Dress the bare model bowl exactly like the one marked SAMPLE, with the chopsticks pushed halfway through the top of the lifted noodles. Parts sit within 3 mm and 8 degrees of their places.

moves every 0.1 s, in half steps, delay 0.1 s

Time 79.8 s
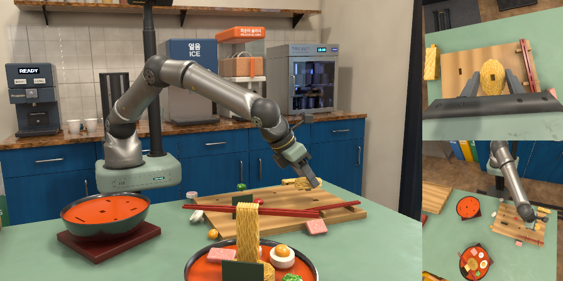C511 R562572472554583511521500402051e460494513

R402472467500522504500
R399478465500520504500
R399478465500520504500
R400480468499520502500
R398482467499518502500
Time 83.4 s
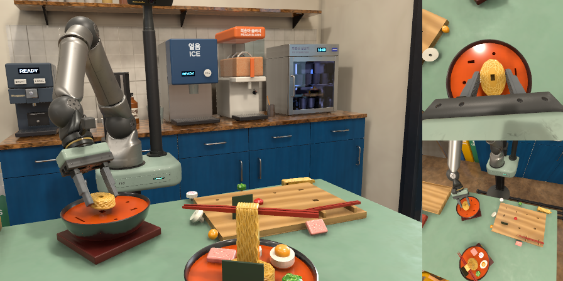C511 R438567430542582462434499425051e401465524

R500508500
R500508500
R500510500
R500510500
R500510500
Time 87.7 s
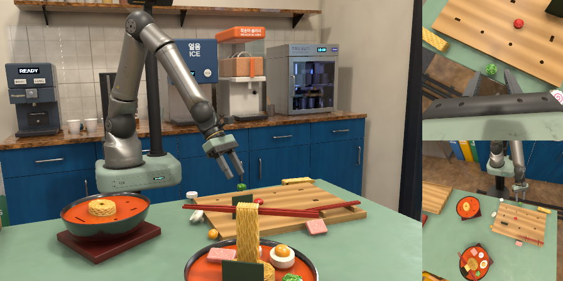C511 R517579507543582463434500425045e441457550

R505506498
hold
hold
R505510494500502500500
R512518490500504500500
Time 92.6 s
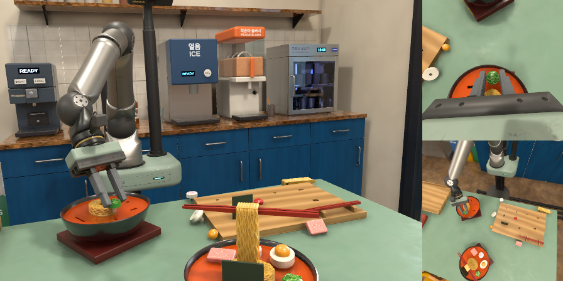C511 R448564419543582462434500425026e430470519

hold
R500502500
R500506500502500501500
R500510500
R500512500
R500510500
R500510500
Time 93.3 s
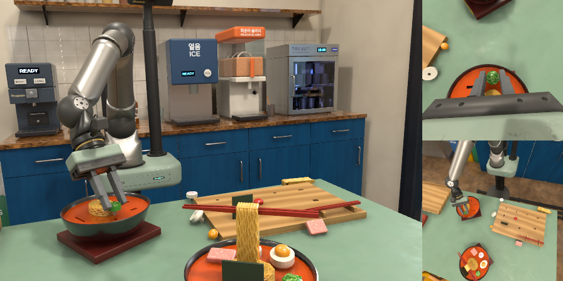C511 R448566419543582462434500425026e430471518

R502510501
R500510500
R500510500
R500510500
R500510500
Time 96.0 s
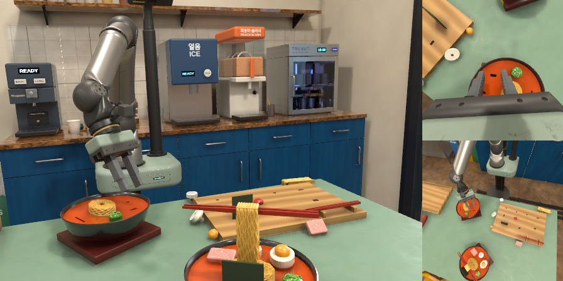C511 R456562436541588476455497411032e432465528

R579532560506468510500
R573538554507470508500
R563542544505472507500
R551548531504474505500
R539548520504480502500
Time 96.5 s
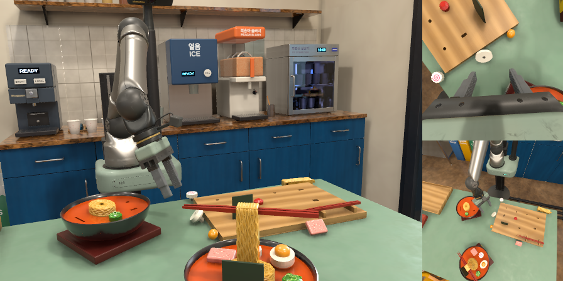C511 R476571451538592492483499401066e440466530

R524542510504490502500
R515532501
R509518500e512510495
Re506504501
R500500500
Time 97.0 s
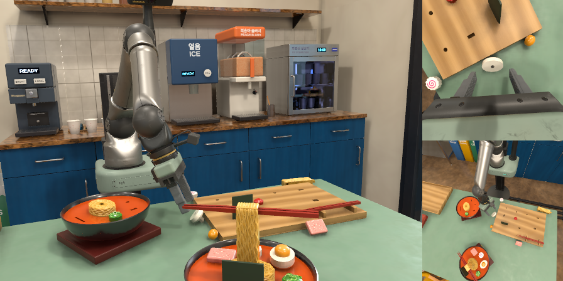C511 R483581454537593498492501400066e445471525

hold
hold
hold
R504512500498500499500
R510524498
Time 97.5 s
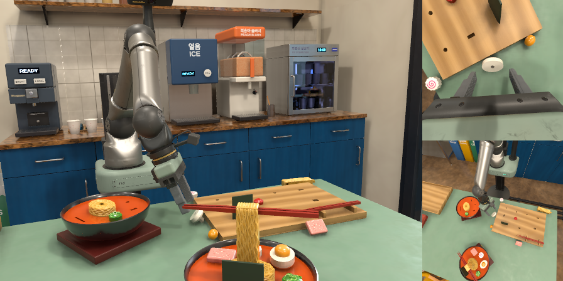C511 R483581454537593498492501400066e445472525

R512526499
R510522498
R507516499
R505512498498500499500
R504506500
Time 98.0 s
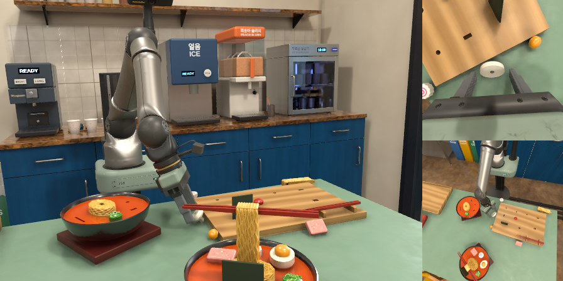C511 R486587454537593497492500400066e447474523

R502504501
hold
hold
R500500500500500500460
R500500500500500500460
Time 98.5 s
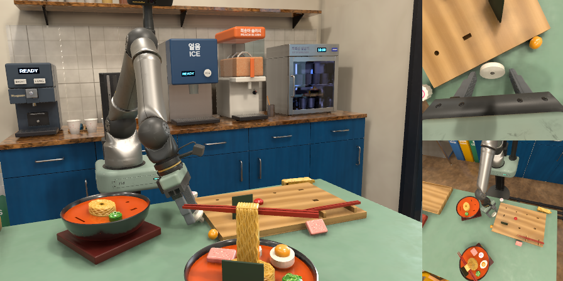C511 R486588454538593497492499400066e447475522

R500500500500500500460
R500500500500500500490
R500500500500500500490
R500500500500500500490
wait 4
R500484500500498500500
R498470499500496500500
R496466498495490502500
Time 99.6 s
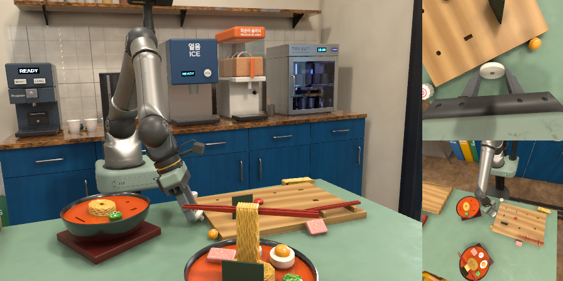C511 R486586454538593497493499400048e447474523

R495470497490482502500
R493472496486474502500
R492472494486470502500
R490474493485468503500
R487476491483468502500
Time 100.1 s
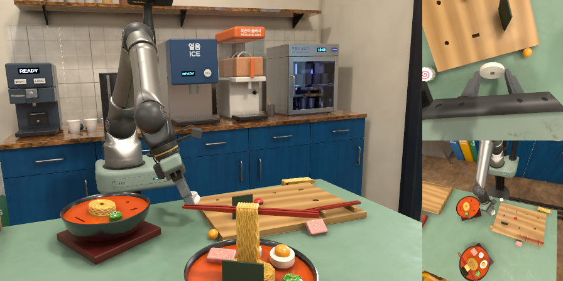C511 R484578452537593495515488402048e443470526

R487476491483468502500
R485478490485468503500
R485478490485468503500
R483480489484468505500
R483482489484468505500
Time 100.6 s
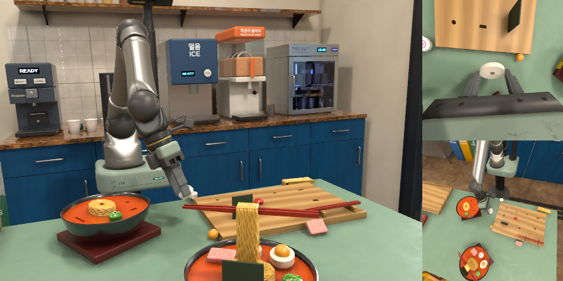C511 R480571450536593491545474414048e439467528

R482482486484468505500
R482480486484468505500
R483482489484468505500
R481482488484468505500
R481482488484468505500
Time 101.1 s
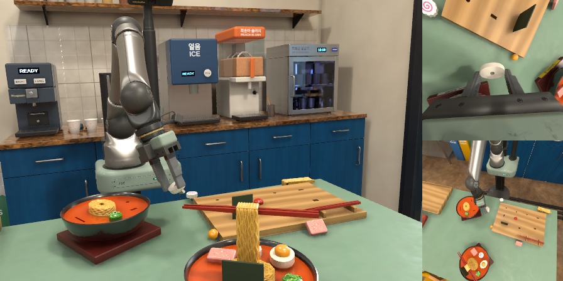C511 R475566446535593488570466438048e434465528

R481484488484468505500
R480484487486468506500
R481484485486468506500
R482486486486468506500
R480488487484468505500
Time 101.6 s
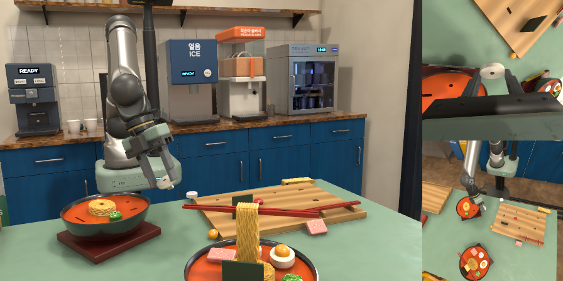C511 R470562443534593485587463468048e430464529

R481488488484468505500
R481488488485468508500
R480488487485468508500
R481488488485468508500
R481490488485470508500
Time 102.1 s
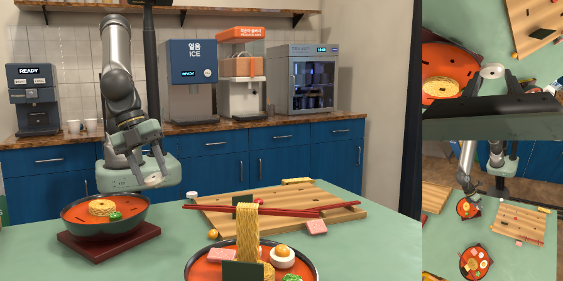C511 R465558439534592481594466502048e426463529

R484492487485470508500
R482494486485468508500
R483496489486468509500
R485496490486468509500
R485498490485468508500
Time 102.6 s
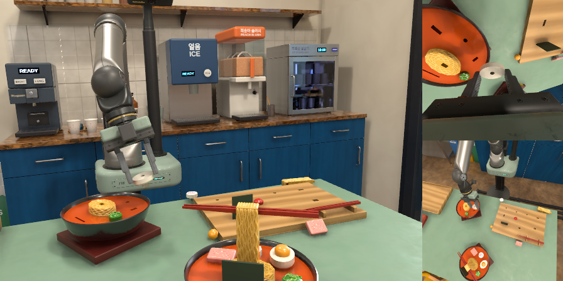C511 R460556436532592478591476535048e422463528

R485500490484468510500
R487504491485470510500
R489506492486470509500
R489510494486470509500
R491512495488474510500
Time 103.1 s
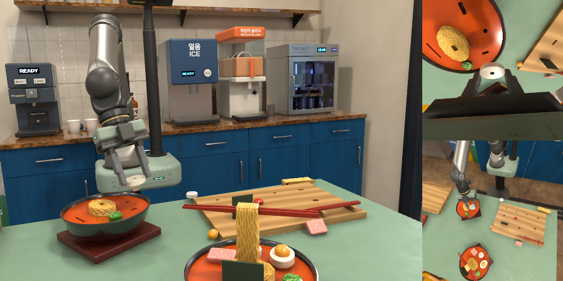C511 R456557433531591475577491563048e419463527

R497514496489478508500
R497516496493482505500
R496522498495490502500
R498526499
R500518500
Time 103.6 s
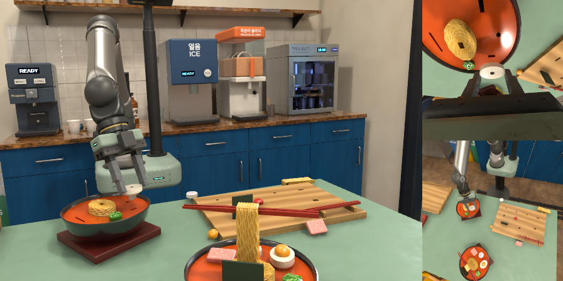C511 R455562433531591473566500575048e417464525

hold
hold
hold
R500502500502498501500
R500506500
R501510498
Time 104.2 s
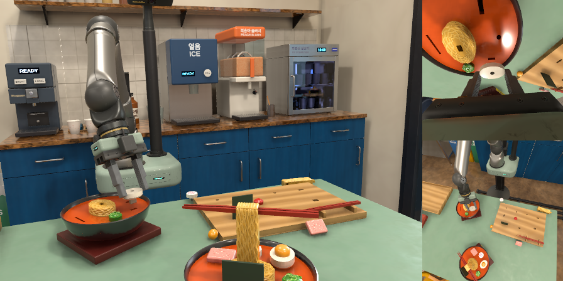C511 R455564433531591473565500576048e417465524

R500510500
R500510500
R500512500
R500512500
R500510500
